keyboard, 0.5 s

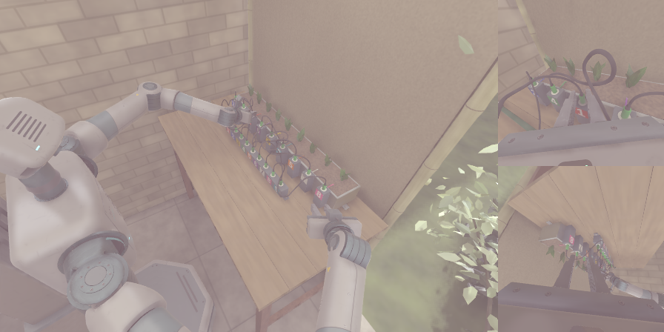R 217 668 443, 4 59 81, -100 0 5, 30. L 5 761 1109, 43 45 78, 87 0 -49, 24. Base. Camera 885, -1 73 69, 100 1 0

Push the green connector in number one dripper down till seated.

L> a33 r23 s52
